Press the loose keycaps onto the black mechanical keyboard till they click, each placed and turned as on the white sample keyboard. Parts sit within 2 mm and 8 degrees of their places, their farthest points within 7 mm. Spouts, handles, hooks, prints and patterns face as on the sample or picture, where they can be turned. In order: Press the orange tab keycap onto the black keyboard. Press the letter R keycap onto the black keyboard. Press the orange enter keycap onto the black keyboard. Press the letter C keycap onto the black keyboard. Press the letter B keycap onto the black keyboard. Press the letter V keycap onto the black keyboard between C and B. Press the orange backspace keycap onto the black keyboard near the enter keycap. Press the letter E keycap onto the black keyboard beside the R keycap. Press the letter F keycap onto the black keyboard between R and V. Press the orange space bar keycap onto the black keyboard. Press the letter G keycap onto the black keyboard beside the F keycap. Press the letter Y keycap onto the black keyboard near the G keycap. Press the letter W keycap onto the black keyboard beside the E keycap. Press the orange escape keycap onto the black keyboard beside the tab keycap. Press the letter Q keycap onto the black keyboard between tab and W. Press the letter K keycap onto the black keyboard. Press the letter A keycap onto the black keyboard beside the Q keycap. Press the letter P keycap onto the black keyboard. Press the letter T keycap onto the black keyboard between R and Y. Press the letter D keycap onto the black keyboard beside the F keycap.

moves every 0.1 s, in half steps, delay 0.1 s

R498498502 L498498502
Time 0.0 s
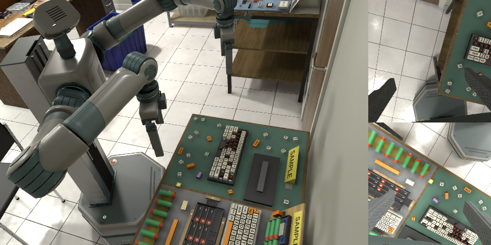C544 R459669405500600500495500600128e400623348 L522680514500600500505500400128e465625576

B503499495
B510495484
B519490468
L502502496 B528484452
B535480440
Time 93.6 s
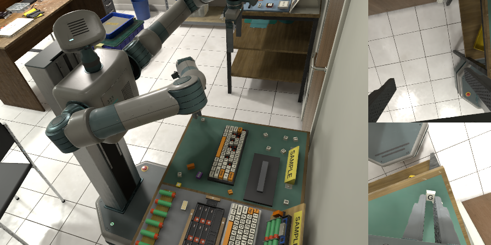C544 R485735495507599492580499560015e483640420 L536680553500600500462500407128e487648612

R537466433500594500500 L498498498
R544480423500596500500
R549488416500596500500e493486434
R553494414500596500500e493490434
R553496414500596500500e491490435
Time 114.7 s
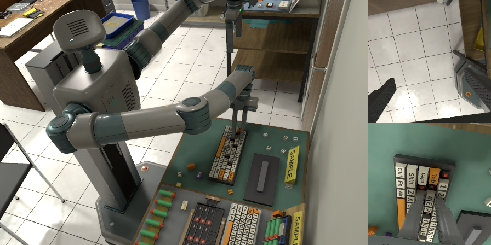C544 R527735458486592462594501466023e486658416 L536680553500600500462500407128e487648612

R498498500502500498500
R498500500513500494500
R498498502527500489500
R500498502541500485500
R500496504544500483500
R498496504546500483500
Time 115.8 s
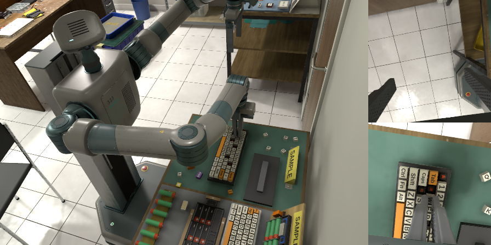C544 R527734459500600500594499466005e482660388 L536680553500600500462500407128e487648612

R498502500
R498506498
R498512498
R498518498
R498526498
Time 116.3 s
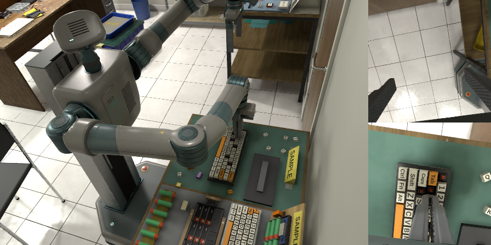C544 R527736460500600500594500465005e482660387 L536680553500600500462500407128e487648612

R498532498
R498534498
hold
hold
R498508498
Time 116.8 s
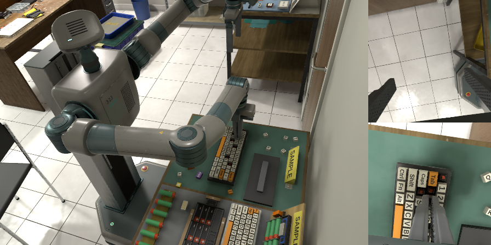C544 R527736460501600500594499465005e482661388 L535680553500600500462500407128e487648612

R495486494
R492470481
R487456457502498500521
R478456428502492500500e474470428
R469470401502486500500
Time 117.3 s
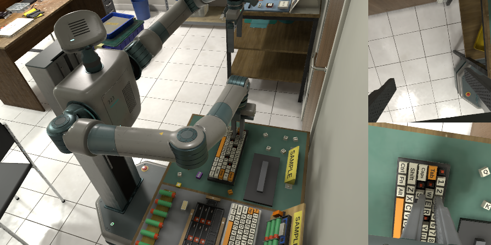C544 R527732456500600500594500466026e482659385 L536680553500600500462500407128e487648612

R464486381504480502500
R466496373504474502500
R465498369506470501500
R463500369506468501500
R463498369506468501500
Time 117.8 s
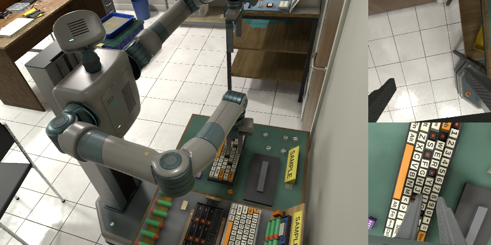C544 R521730434500600503598501480026e472657362 L536680553500600500462500407128e487648612

R463502371506468499500
R464510375504468500500
R467522383504468500500
R473536406504468500500
R480548432506470499500
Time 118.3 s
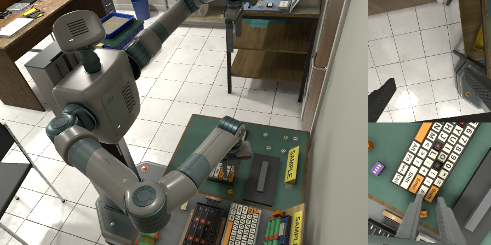C544 R514731408499600507600501503026e456661341 L536680553500600500462500407128e487648612

R488548461506474499500
R492540481504480500500
R495524494
R496512498500494500500e502500502
Re502496502
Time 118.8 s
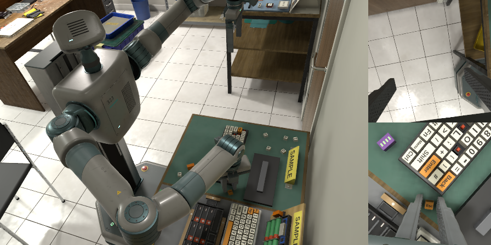C544 R511740399498599510598500521026e449667335 L536680553500600500462500407128e487648612

hold
hold
hold
R498504500
R500510500500498500500
R500512498
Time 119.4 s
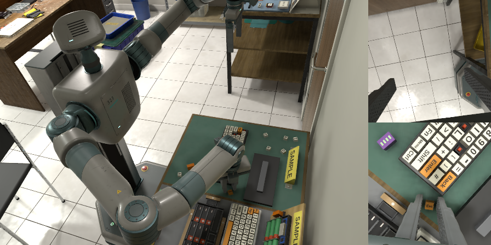C544 R511741399498599510598500521026e449666335 L536680553500600500462500407128e487649612

R498508498500498500485
hold
hold
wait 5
R498496500
R498484500
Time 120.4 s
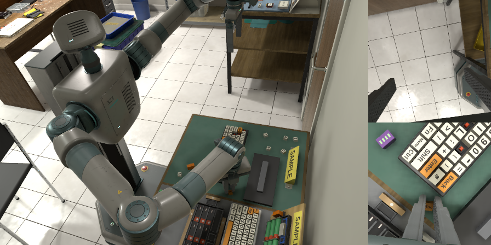C544 R511742399497599510597500522015e450667335 L536680553500600500462500407128e487649612

R500468502500504498500
R504448514500518498500
R510438531500536500500
R521442560500560500500
R532452589500576500500
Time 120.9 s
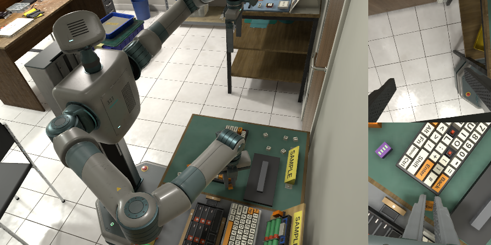C544 R512734402499599510599500510015e450664336 L536680553500600500462500407128e487649612

R541470612502586500500
R546484626502590500500
R549494629502592500500e577482598
R549496631500592498500e576486606
R547498632500592498500e573484614
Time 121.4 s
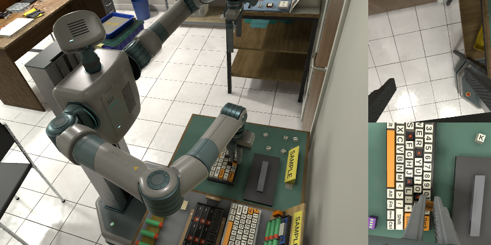C544 R522730425504599509587501450015e464659351 L536680553500600500462500407128e487649612

R545498632500592498500
R547498628502592498500
R544498624502592498500
R541500614502592498500
R536502601500592498500
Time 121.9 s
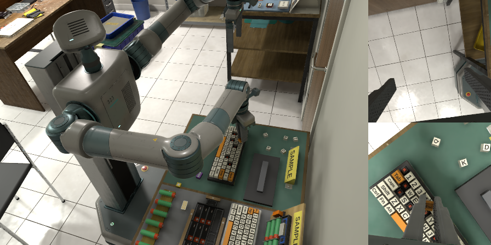C544 R532730452509600504538500407015e478656376 L536680553500600500462500407128e487648612

R530506583500592498500
R522510566500588498500
R513516541500576498500
R506520521500560498500
R501514508502538500500
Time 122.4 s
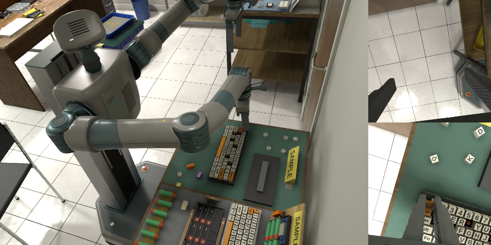C544 R537732467510599498482500402015e484656397 L536680553500600500462500407128e487648612

hold
R498500500
hold
hold
R498506498
R498512498
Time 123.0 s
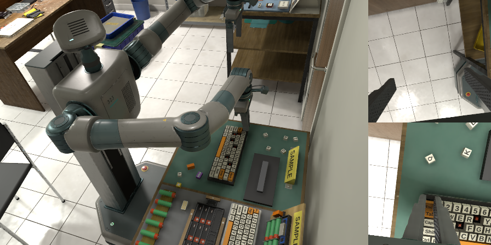C544 R538734468510599497466500406015e485658399 L536680553500600500462500407128e487648612

R498512498
R498506498500500498510
R498500498500500498508
hold
hold
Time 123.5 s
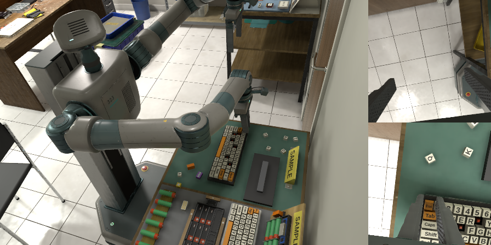C544 R538736468510599497466501406023e485659399 L536680553500600500462500407128e487648612

R496496500500500502500
R488492503503500512500
R483488506506500519500
R482488504506500519500
R488490503505500511485
hold
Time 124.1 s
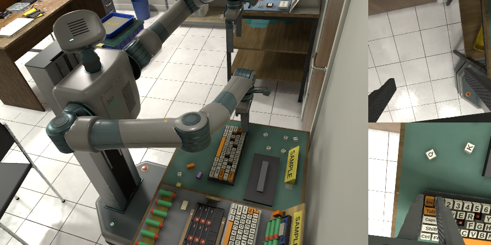C544 R536734469502600499466500406023e485660400 L536680553500600500462500407128e487648612

R498498498
R498502498
R498506498
R498512500
R498516500
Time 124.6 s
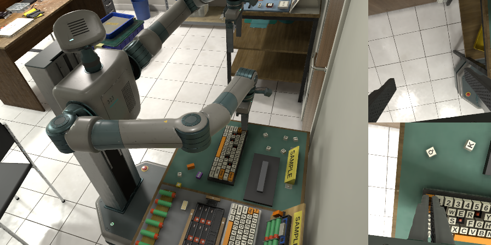C544 R536734469500600500466500406005e485660400 L536680553500600500462500407128e487648612

R498526500
R498532498
R496534498
hold
hold
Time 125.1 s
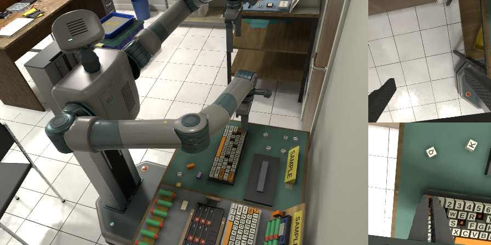C544 R536736469501600500466501406005e485661400 L535680553500600500462500407128e487648612

hold
hold
hold
R496508498 L504506483500500500460
R496484496 L508516465500500500460
R490464481 L515530440500496500460
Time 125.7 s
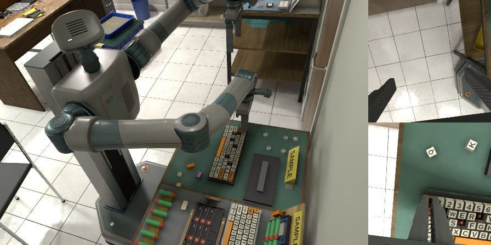C544 R536736469500600500466500406005e485661401 L536680553500600500462500407128e487648612

R480444462500500500540 L517538422500492498500
R464436430500500498540 L517546403500486496500e545478457
R451442405500500500540 L520554393500482496460
R445450385500500500540 L525560386500478496460
R442456376500500502540 L529562384500478496460
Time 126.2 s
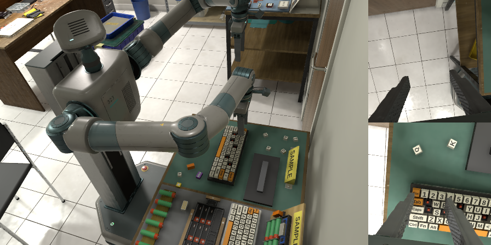C544 R533728462501600500466500406057e483655390 L539688539500600500467501406074e495645605

R441458374500500502540 L529562384500478496479
R439458374500500502531 L529562384499478494500
R439458372 L529562384499478494500
R437460372 L527562382499478494500e564496406
R439460370 L527562382497478494500
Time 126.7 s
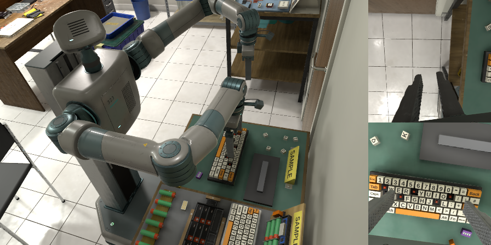C544 R520719434501600500466500406128e471650363 L547702513503600502484502401026e509643589

R439460372 L527562382497478494500
R439458372 L529560384497478494500
R439458374e409482408 L529562384500478496500
R439458372 L529562384500478496500
R439460372 L527566386497478494500
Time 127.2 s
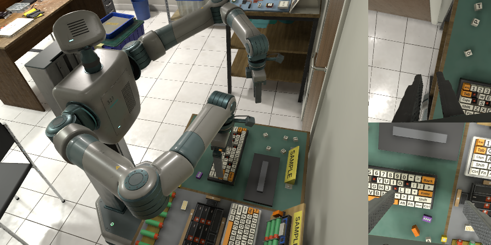C544 R508710408501600500466501406128e454646341 L553715489506600502500502400026e521644568

R437460372 L526570394497478494500
R439460374 L522576407497478494500e529532402
R439460374 L518576428497478494500
R440460376 L512572448497478494500
R440460378 L507558473497482494500
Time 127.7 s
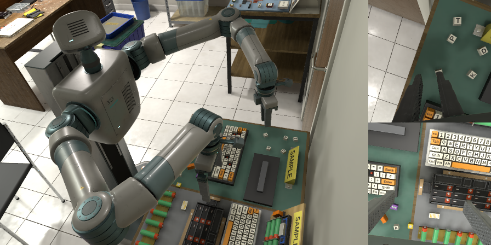C544 R496702381500600500466501406128e432644325 L559731467508600503517501401026e529650546

R442460382e405498458 L503542488498486496500
R448466393e416498467 L500526498
R456470410 L500512500500496498500
R466478433
R476484452
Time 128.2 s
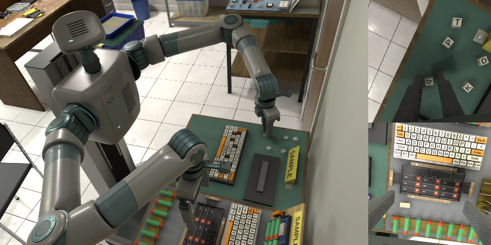C544 R485695359500600501466501406128e412644316 L560740464510599503526500403026e530655542

R487488473 L498498502
hold
hold
R498498502
hold
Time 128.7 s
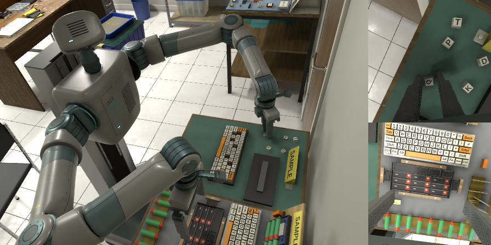C544 R482693350500600500466500406128e407644314 L560740464510599503526500403026e530655542

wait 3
R500498504 L501500506
hold
hold
R498498504
hold
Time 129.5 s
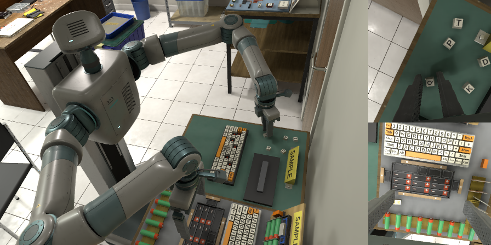C544 R482693351500600500466500406128e407644314 L560740464510599503526500403026e530655542

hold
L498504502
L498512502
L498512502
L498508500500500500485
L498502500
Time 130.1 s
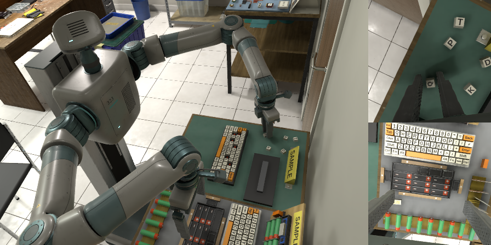C544 R482693351500600500466500406128e407644314 L560742464510599503526500403026e530656542

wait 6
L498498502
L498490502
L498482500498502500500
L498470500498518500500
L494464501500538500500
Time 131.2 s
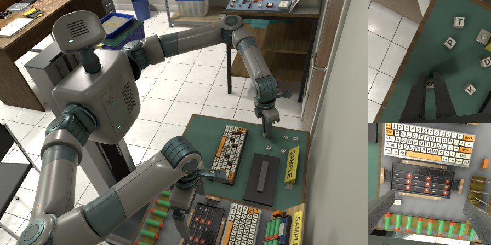C544 R482693351500600500466500406128e407644314 L560741464510599503526500403014e530655543

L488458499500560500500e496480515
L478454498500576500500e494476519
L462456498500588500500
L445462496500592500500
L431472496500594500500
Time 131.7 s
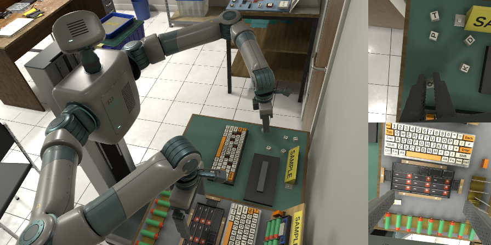C544 R482693351500600500466500406128e407644314 L558734464511599499491500400014e529651547

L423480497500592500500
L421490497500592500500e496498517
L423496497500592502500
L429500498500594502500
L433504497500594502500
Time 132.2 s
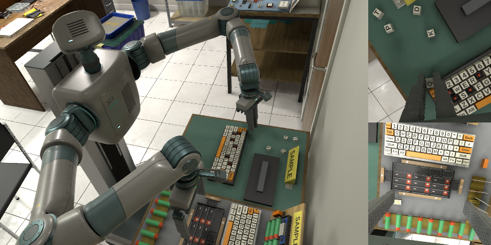C544 R482693351500600500466500406128e407644314 L543729463508599492431500427014e528650552

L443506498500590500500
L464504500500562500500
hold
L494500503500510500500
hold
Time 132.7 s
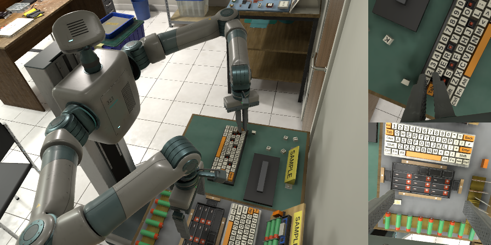C544 R482693351500600500466500406128e408644314 L532730462502599490402500480011e527652553

hold
L513500505500500500514
L529504509502502500500
L552508516508518497500
L565514521516536496500
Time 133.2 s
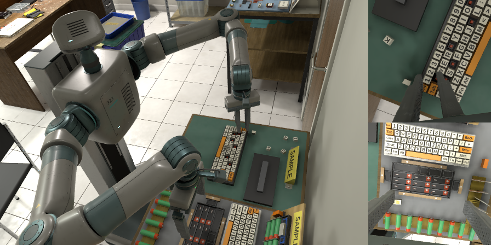C544 R482693351500600500466500406128e408644314 L533730462502599490402500481025e527653554

L563524523526558495500
L553532522532572496500
L532532518532570496500e513500434
L517528512528556499500
L505516507518536498500
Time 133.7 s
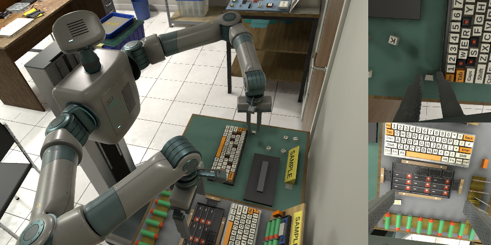C544 R482693351500600500466500406128e408644314 L545735466503600503401502514025e529654546

hold
hold
hold
hold
hold
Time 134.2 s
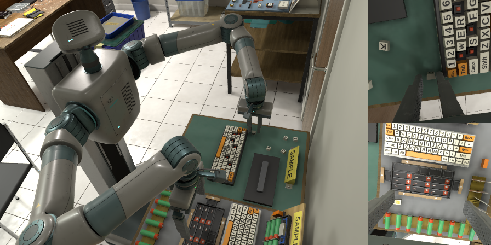C544 R482693351500600500466500406128e407644314 L546738467505599513406500535025e530653541

L500506502
L500512504
L500518504
L500518502
L498512502
L498506502
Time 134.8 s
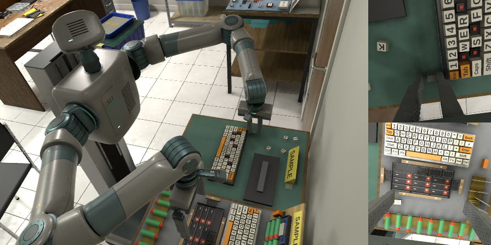C544 R482693351500600500466500406128e407644314 L546741468505599513406500534025e530655541

L498502502
hold
L498500502500500500485
hold
hold
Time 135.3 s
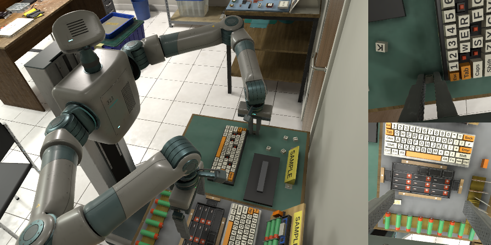C544 R482693351500600500466500406128e407644314 L546742468505599513406500534016e530656541

hold
L500494500
L502488500
L506486497492500503500
L506488497479500508500
L506492497465500514500
L506494497457500515500
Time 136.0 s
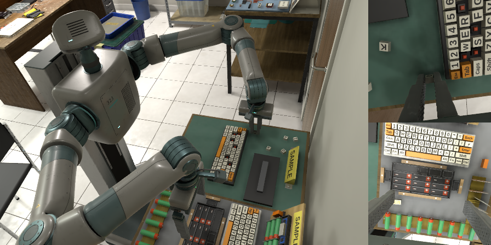C544 R482693351500600500466500406128e407644314 L547740467503599509406500535016e530656543

L506496497454500517500
L506496497454500517500
L506496495454498517500e477540579
L506496495453498515500
L506498495453498515500
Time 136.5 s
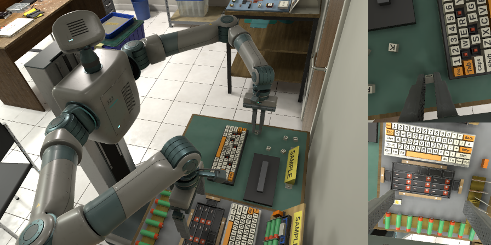C544 R482693351500600500466500406128e407644314 L548740466492598482406499535016e526663561

L506498497453500515500
L506498497453500515500
L506500495454500517500
L506500495454500517500
L506502495454500517500
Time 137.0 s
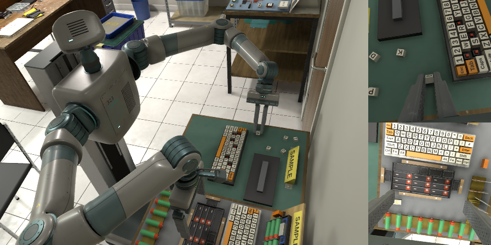C544 R482693351500600500466500406128e407644314 L550740465482585451406500534016e520674574

L506502497461500512500
L504504498
L500504498
hold
L498502500500500500510
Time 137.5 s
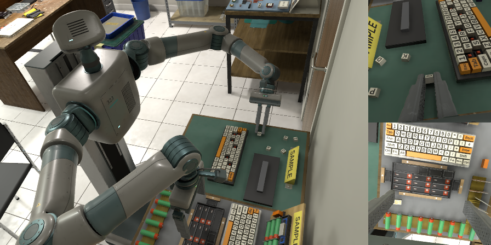C544 R482693351500600500466500406128e407644314 L551740464474567431406500535016e517683578

Le504496496
hold
hold
L498494500508500497500
L496492498523500491500
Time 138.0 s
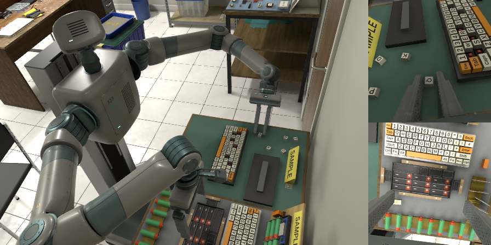C544 R482693351500600500466500406128e408644314 L551741464474567430406500534026e517683578

L496490496537500486500
L498488496544500483500
L498490498548500482500
L500492500548498482500e535434434
L498492498548500482500
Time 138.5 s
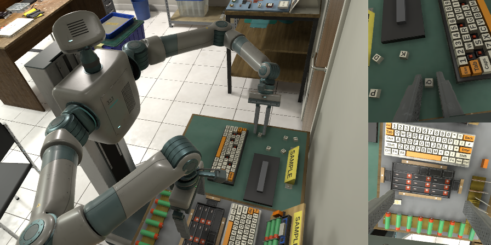C544 R482693351500600500466500406128e408644314 L551740464481583448406500534026e521674572

L498494498548500482500
L498496498548500482500
L498500498548500480500
L498500500540500483500
hold
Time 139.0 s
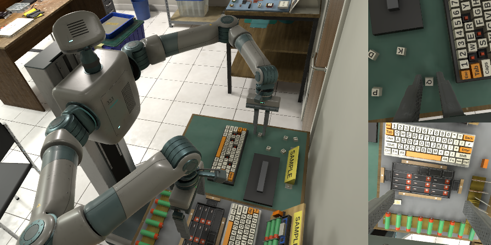C544 R482693351500600500466500406128e408644314 L551739463492598479406500534026e527662557

hold
hold
hold
L500496500
L500496500500496500500
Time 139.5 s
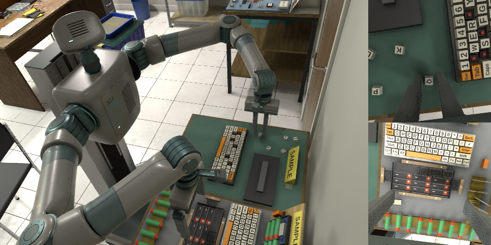C544 R482693351500600500466500406128e408644314 L551739463497599490406500534026e529659551

L502496500500482500500
L504496502500462500500
L508498503500438500500e500490498
L510498503500420500500
L510498503500410500500
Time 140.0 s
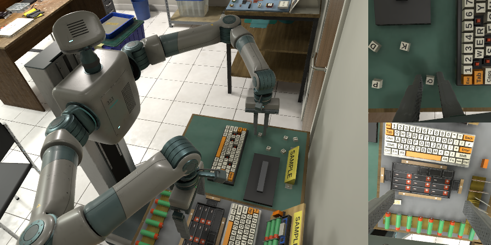C544 R482693351500600500466500406128e407644314 L551739463498599490401500517026e529659551

L506500503500406500500
L504502502500404500500
L504504504500402500500e503496488
L502504502500402500500
L502502504500406500500
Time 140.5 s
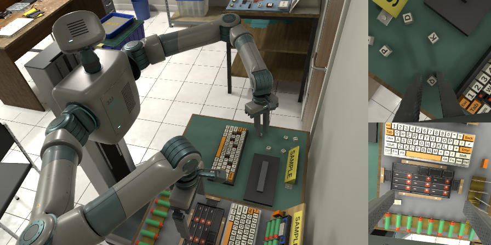C544 R482693351500600500466500406128e407644314 L553740463505599491412500452026e529657551

L500502502500420500500
L500500504500436500500e502494486
L498500502500460500500
L498498502
hold
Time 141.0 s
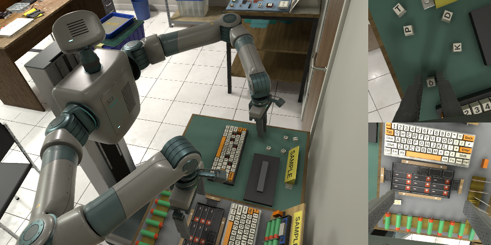C544 R482693351500600500466500406128e407644314 L554740464509600495448500415026e529656548

hold
hold
L498506500
L498512500500498500500
L498512500
L498508500500498498485
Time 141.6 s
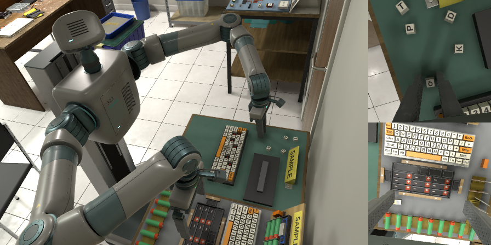C544 R482693351500600500466500406128e407644314 L554741464509600495452500412026e529656548

hold
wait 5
L500498502
hold
L500494502
L498488502498504500500
